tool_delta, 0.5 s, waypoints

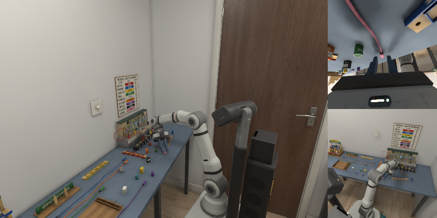R 0 594 1048, 28 73 -63, 92 0 40, 26. Base. Camera 622, 0 27 96, 100 1 0

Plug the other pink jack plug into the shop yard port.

R511500512500499500500 B500500500
